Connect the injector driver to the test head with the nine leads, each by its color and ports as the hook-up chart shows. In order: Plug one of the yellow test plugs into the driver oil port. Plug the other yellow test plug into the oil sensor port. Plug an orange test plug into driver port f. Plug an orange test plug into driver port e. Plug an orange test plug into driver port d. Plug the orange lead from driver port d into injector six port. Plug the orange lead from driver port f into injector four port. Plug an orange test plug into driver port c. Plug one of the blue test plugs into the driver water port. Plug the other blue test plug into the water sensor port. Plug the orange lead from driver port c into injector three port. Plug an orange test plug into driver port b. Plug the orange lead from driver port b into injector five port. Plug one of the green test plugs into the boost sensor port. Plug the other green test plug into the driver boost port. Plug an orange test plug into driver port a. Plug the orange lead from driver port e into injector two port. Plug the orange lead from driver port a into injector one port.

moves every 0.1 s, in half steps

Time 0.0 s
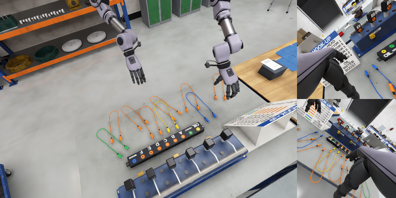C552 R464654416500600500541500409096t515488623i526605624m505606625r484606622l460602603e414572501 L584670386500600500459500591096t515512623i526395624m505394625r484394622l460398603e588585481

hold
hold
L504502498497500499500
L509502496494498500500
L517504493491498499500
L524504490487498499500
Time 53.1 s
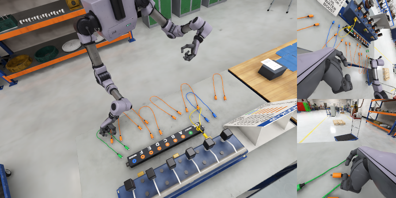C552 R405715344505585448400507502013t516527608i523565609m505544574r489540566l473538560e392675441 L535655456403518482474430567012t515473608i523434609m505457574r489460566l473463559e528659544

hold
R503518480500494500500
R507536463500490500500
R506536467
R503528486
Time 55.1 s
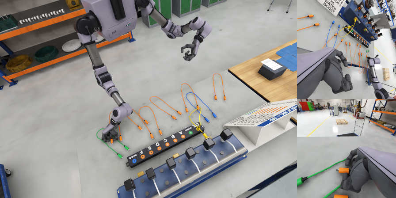C552 R407724338508585449400507498012t516528608i523565609m505544574r489540566l473538560e395673437 L535655456403518482474430567012t515473608i523434609m505457574r489460566l473463559e528659544

Rt500504500i500496500
Ri500495500
Ri499495500
Rt499503500i499495500
Rt499498500i499495500
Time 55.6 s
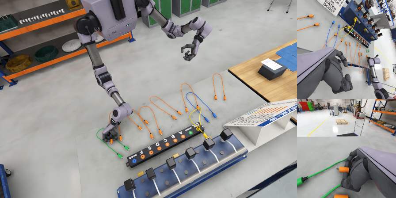C552 R407724338507585449400507498005t516531608i522558610m505544574r489540566l473538560e395673437 L535655456403518482474430567012t515473608i523434609m505457574r489460566l473463559e528659544

Rt500504499i500496498m500500499r500500499l500500499
R499508503t501513495i499488493m500500497r500500497l500500498
Rt502521491i499483488l500500497
Rt502521490i499482488m500500497r500500497
Rt503521490m500500497r500500497l500500498
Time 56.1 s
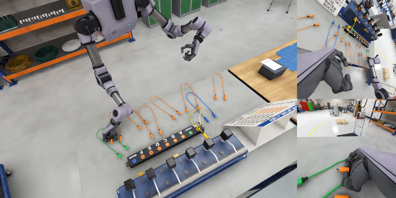C552 R407724338508585448400508498002t516533607i522555609m505544571r489540563l473538557e395673437 L535655456403518482474430567012t515473608i523434609m505457574r489460566l473463559e528659544

Rt503521490m500500497l500500498
Ri499482488m500500497r500500497l500500498
Rm500500497r500500497l500500498
hold
Rm500500497r500501497l500501498
hold
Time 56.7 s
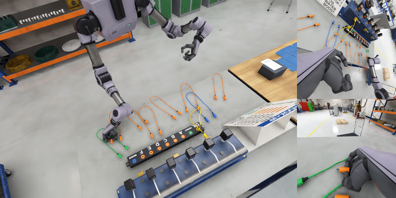C552 R407724338508585448400508498002t515533607i522556609m505544566r489540558l473538554e394673437 L535655456403518482474430567012t515473608i523434609m505457574r489460566l473463559e529659544

R498496505
R497468508m500501498r500501499l500501498
R492432507499494503500t504520490
R486404502499484509500t504515493i499486492m500501498r500501499
R477414492499470520500t505516492i499485491r500501499l500501499
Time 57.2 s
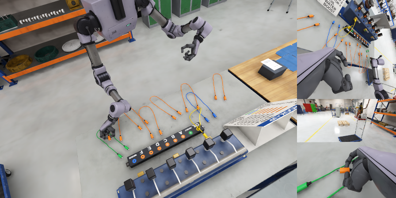C552 R405711340508585448400505493002t513534608i522555609m505545563r488542556l472539551e390674439 L535655456403518482474430567012t515473608i523434609m505457574r489460566l473463559e529659544

R469452476499452535500t505517492
R464488469499446541500
R470502473500454537500t505516492
R482504482500468526500
R492504490499484513500t505514493i499487492
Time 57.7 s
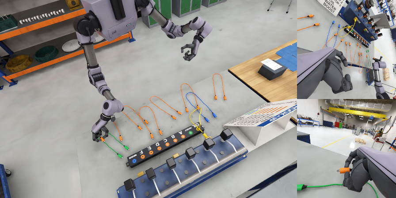C552 R397706333502587451414476455002t512534608i522555609m505545562r488543555l472540550e379674440 L535655456403518482474430567012t515473608i523434609m505457574r489460566l473463559e529659544

Rt505513494i499488493
Rt504508497i499492496
Rt504506498i500494497
hold
Rt503507497
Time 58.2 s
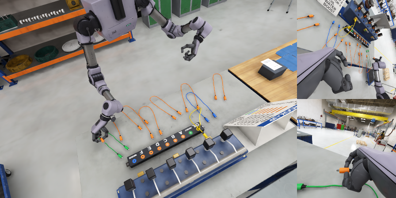C552 R397706333502587450415475454003t514533609i522556610m505545562r488543555l472540550e378674440 L535655456403518482474430567012t515473608i523434609m505457574r489460566l473463559e529659544

Rt502507497
hold
B501500501
B505498511
B512494527
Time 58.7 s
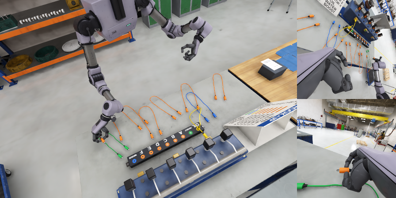C552 R399706332502587450415475453003t514533608i522556610m505545562r488543555l472540550e379674439 L536655457404518481474430566012t515473608i523434609m505457574r489460566l473463559e528659544

B520491544
B527489558
B531489565
B531488567
B528489562
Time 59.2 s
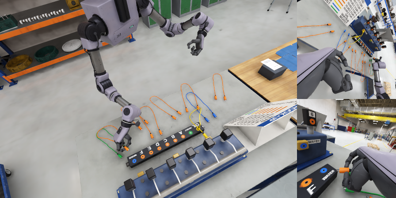C552 R443706317513587452427475436003t514533608i522556610m505545562r488543555l472540550e401674418 L550655467410519462460430559012t515473608i523434609m505457574r489460566l473463559e525659551

B522491549
Rt501507497 B516494535
B507497516
hold
hold
